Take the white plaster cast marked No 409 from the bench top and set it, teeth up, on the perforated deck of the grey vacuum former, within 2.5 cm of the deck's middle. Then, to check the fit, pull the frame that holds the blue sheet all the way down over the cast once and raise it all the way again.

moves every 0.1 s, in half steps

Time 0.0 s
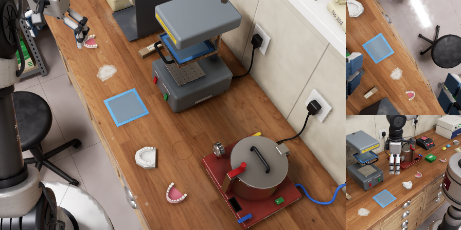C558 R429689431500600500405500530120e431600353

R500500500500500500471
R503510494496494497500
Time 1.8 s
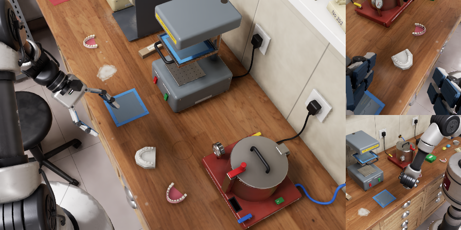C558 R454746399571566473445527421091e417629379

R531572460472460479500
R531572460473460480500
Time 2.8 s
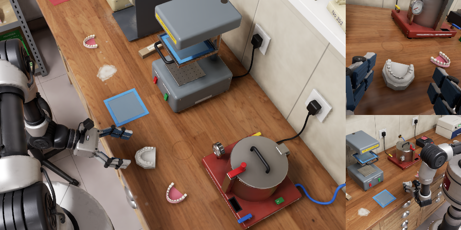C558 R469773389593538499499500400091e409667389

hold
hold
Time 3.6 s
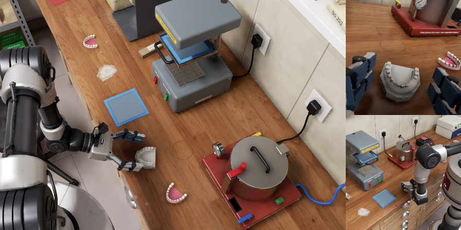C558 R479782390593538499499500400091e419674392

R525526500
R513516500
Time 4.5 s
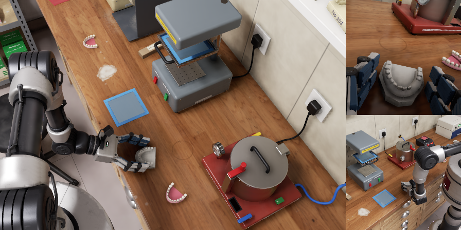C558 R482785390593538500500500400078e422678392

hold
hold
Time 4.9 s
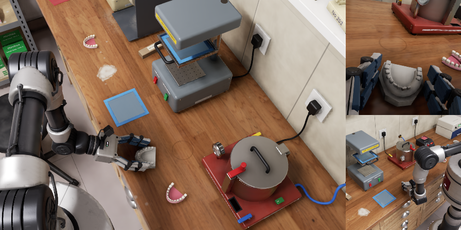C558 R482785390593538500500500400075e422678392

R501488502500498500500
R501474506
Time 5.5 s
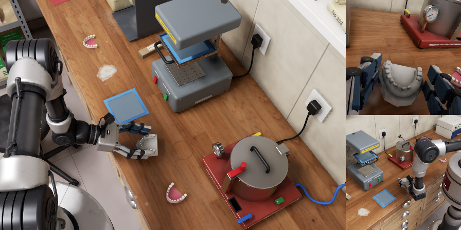C558 R484773398592538506507500400075e425666392

R521426593502478499500
R523426597502476499500
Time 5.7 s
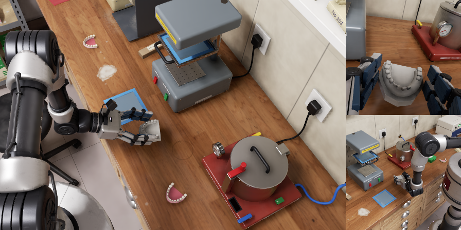C558 R486765408591538514515500401075e428659391

R523428597502476499500
R521434598500476500500
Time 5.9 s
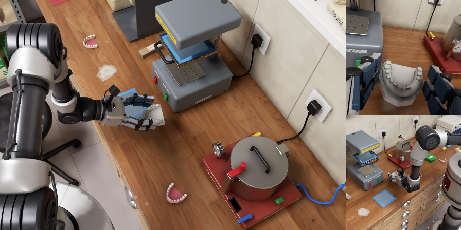C558 R488758418590538521523500403075e431653390

R522448602500476500500
R524466607502476499500
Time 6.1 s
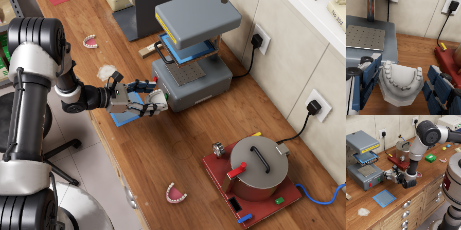C558 R490752428588538529531500405075e434648389

R525486609502478499500
R524498606499478498500
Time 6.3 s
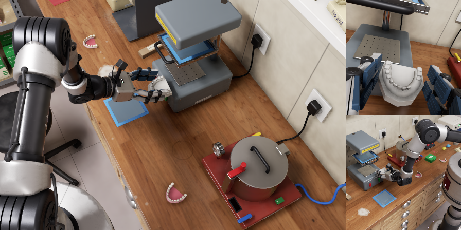C558 R493750439586538535538500408075e437649389

R518502583500482500500
R510502556502486499500
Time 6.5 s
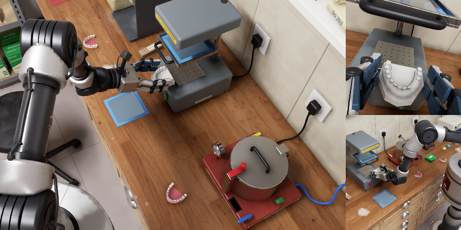C558 R495750449583538540544499410075e439651389

R504502528
hold
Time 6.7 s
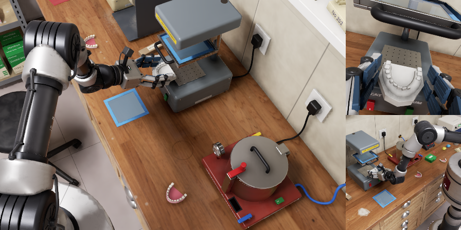C558 R496750452582537543546500411075e440652390

hold
R500500500
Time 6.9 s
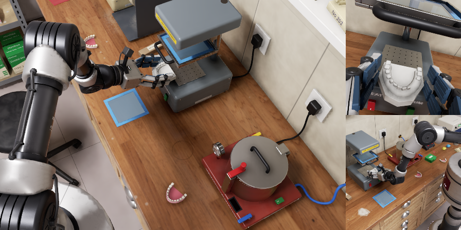C558 R496751452582537543547500412075e440652390

hold
R506500503
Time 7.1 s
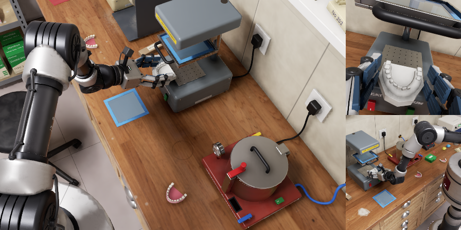C558 R496751452582537543547500412075e440653390

R515502507
R532506517
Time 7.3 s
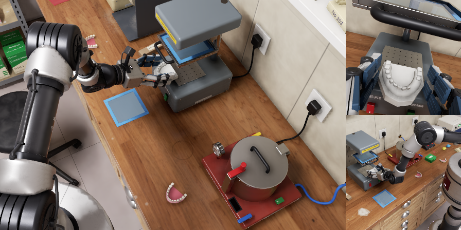C558 R498751454582537543547500412075e441653390

R548508526
R560510531
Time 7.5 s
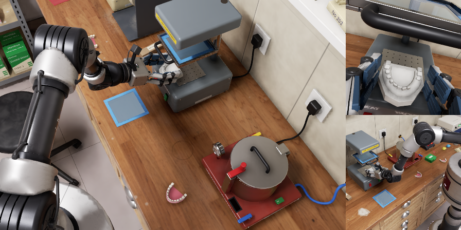C558 R502752456582537543546500411075e444655390

R564512533
R552512529
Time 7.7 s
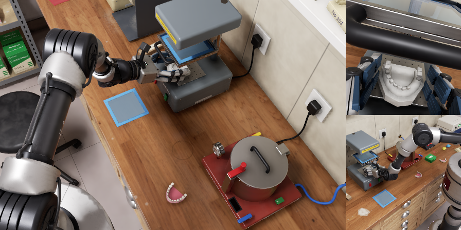C558 R510753460582537543546500411075e448659390

R537514518
R522514511
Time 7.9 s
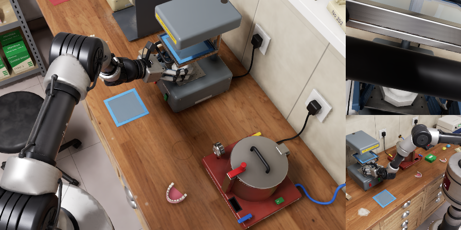C558 R513755462582537543546500411075e451662390

R510510506
R504506503
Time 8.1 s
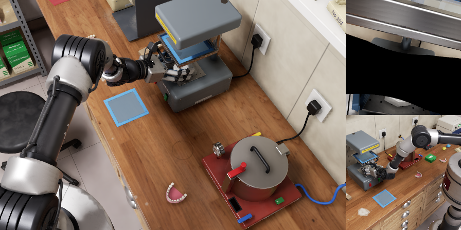C558 R514756462582537543547500412075e452663390

hold
hold
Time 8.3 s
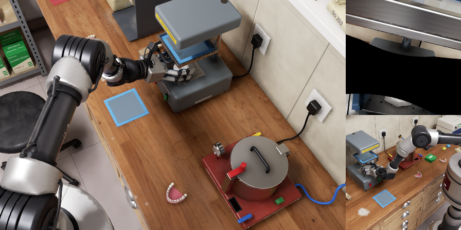C558 R514756462582537543547500412075e452664390

R500502500498500501516
hold
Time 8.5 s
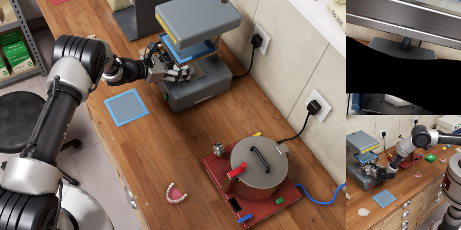C558 R514756462582538543547500412079e452664390

R500502500500500500500
hold
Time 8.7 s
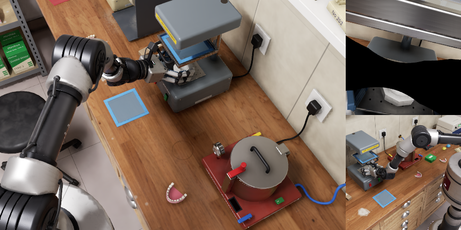C558 R514756462582538543547500412091e452664390

hold
hold
R494496497
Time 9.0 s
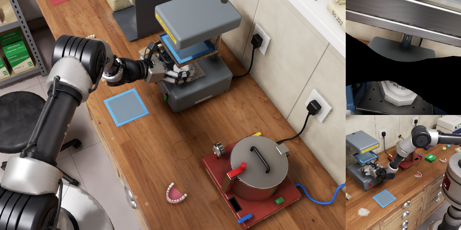C558 R514756462582538543547500412091e452664390

R481492490
R459486479
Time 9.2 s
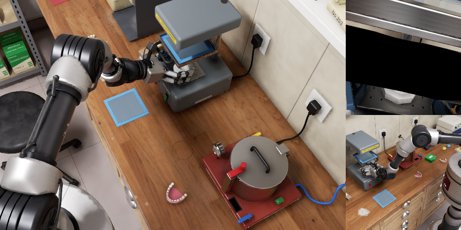C558 R514756462582538543547500412091e451662390

R435478469
R422470461
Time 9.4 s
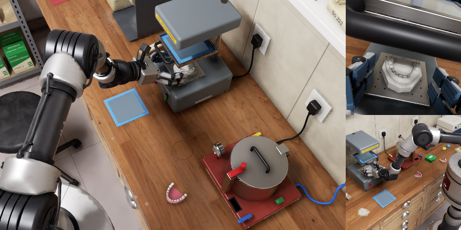C558 R509754459582538543547500412091e447658390

R414464456
R422466458
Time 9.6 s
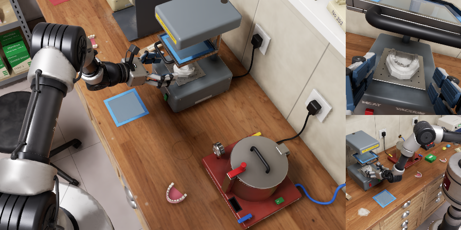C558 R498750454582538544547500412091e442652390

R442474468
R467486481
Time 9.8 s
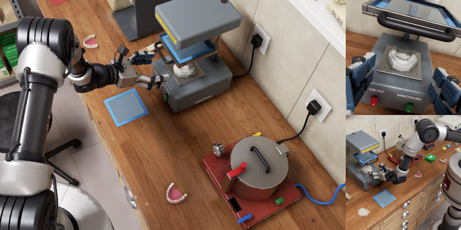C558 R491747450582537544547500412091e437648389

R487494493
R497498499
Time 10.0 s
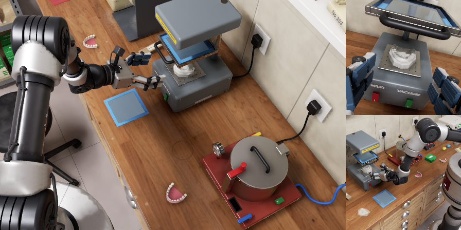C558 R490746449582538544547500412091e436647388

hold
hold
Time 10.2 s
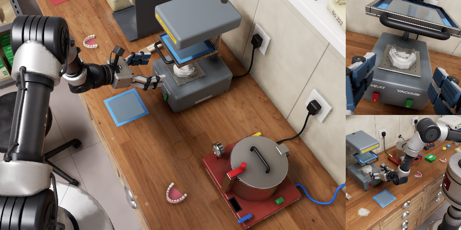C558 R489746449582538543547500412091e436647388

R494492497514508508460
R485484493530516518460
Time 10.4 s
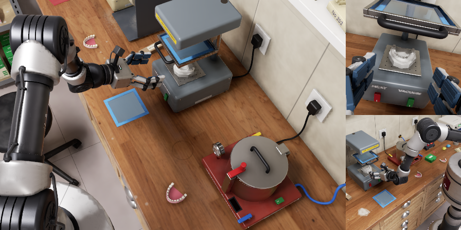C558 R489746449582538543545504411091e435646388

R475472488547524527460
R471466484558530535460
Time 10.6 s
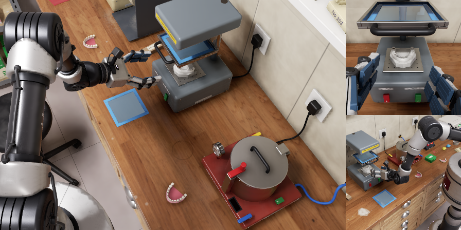C558 R486742447582539542533528410077e434643387

R471462484565536540460
R473462485566538541462
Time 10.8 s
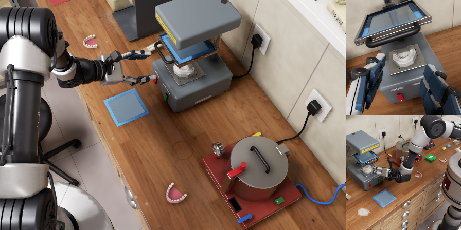C558 R483738446581541541516552416059e432638385

R484458491568538541500
R497456499568538541500
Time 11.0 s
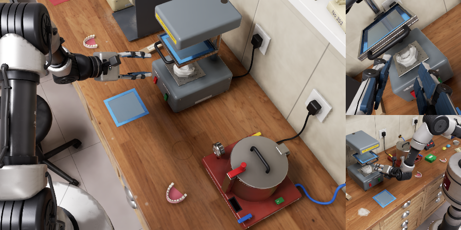C558 R481735445581543541502567426045e431634383

R513456507568538541500
R522458511565536540500
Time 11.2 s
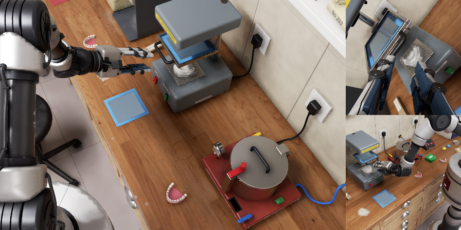C558 R482730445580545540482582445034e432629381

R528468514554530532500
R532482517540522524500
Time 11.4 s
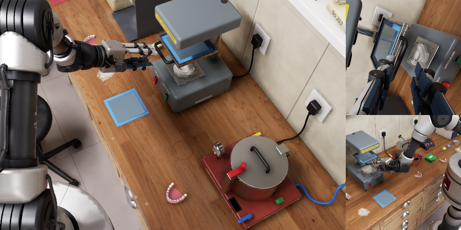C558 R485727447578547541466587465034e434626379

R537498518526514513500
R536512519513506507500
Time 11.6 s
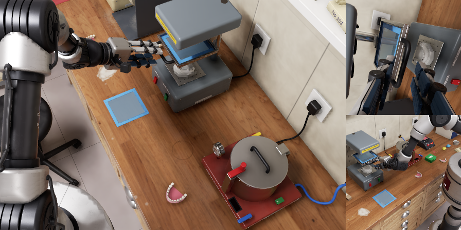C558 R490727449578547541459588478034e436627379

R532518517
R523514513500500500466
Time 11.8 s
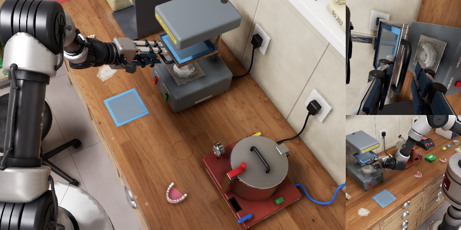C558 R493728451578547541458588479034e439629380

R512508505
R504502503
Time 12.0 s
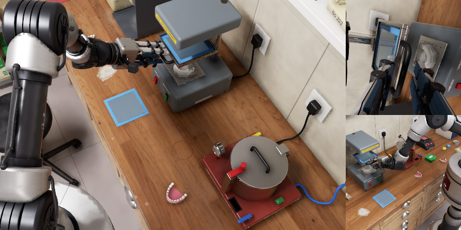C558 R494729451578547541458588478028e440630381

hold
hold
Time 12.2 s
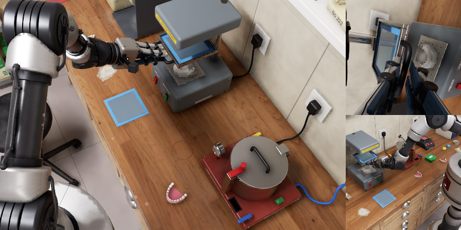C558 R494729451578547541458588478011e440630381

hold
hold
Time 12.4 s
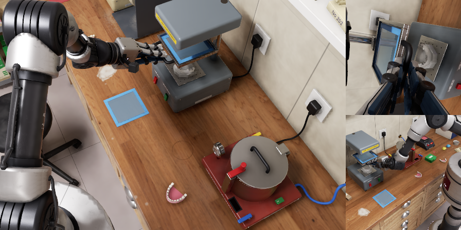C558 R494729451578547541459588478010e440630381

hold
hold
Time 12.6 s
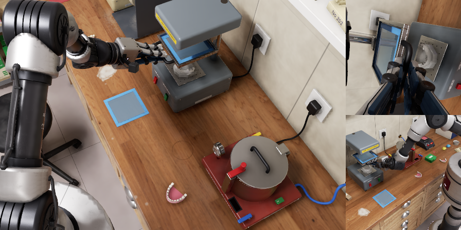C558 R494729451578547541459588478009e440630381

hold
R500518500
R500540500
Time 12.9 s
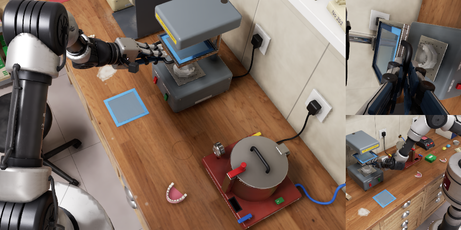C558 R494729451578547541459588478009e440631381

R500566500
R498582501
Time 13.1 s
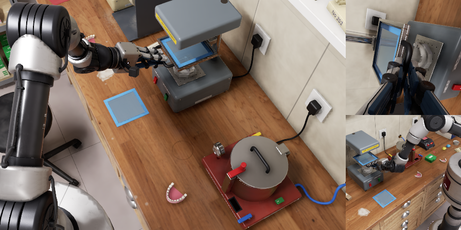C558 R494734451578547541459589478009e440635383

R498590501
R498588501
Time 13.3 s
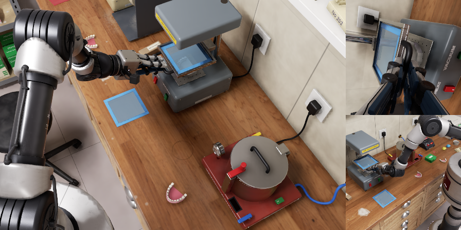C558 R494744451578546541459589478009e440642386

R500578500
R500566500
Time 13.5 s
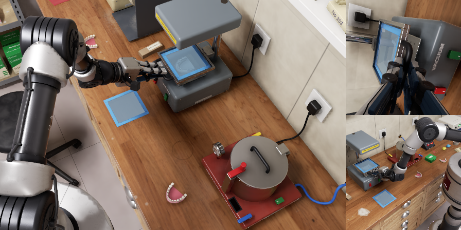C558 R494752451578546541459589478009e440649389

R500554500
R499546498
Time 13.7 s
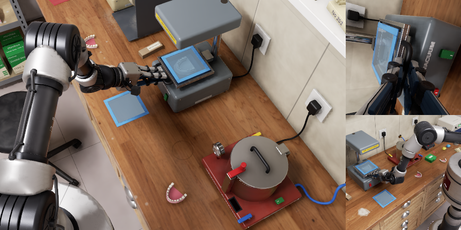C558 R494757451578546541459589478009e440654390

R499534498
R499524498
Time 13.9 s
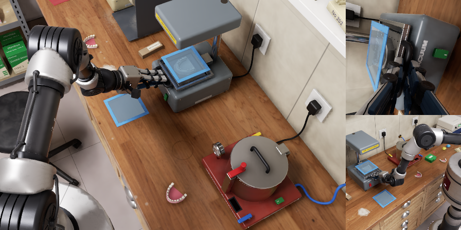C558 R494761451579546541459589478009e440657391

hold
hold
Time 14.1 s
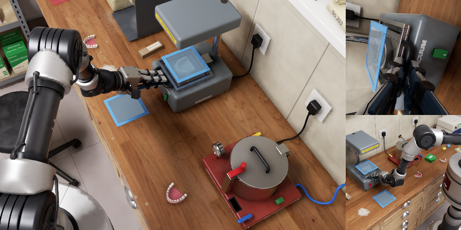C558 R494761451579546541460589478009e440658391

R500498500
R500484500
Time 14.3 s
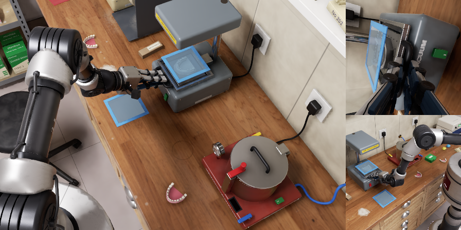C558 R494761451579546541459589478009e440657391

R500460500
R498432501
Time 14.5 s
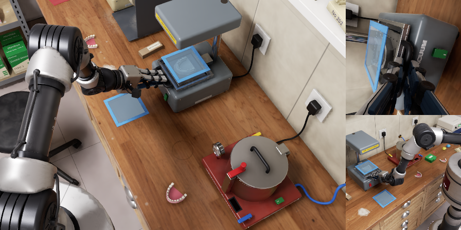C558 R494761451578548541458588477009e441654390

R498412501
R498408501
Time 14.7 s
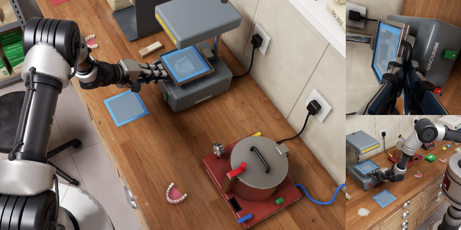C558 R494754451578548541458588477009e440647388

R498404501
R500402500
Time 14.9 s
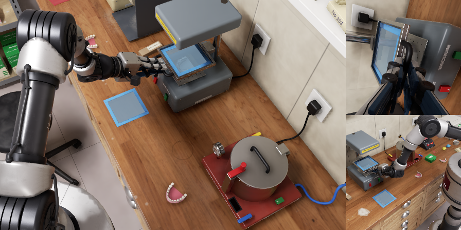C558 R494743451577548541457588477009e440640385

R500414500
R499430498
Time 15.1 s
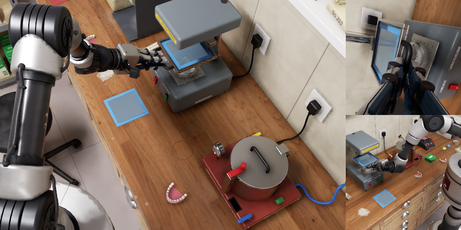C558 R494736451577548541457587477009e440633382

R499452498
R499468498
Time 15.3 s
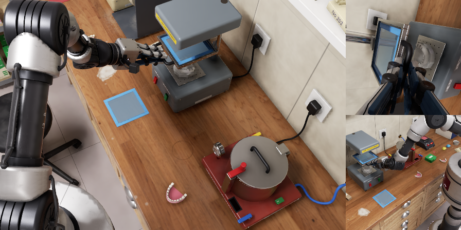C558 R494730451578548541458588477009e440630380

R499482498
hold
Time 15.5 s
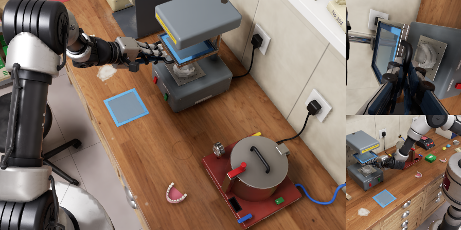C558 R494729451578548541458588477009e440629380

hold
R500492500504500498522
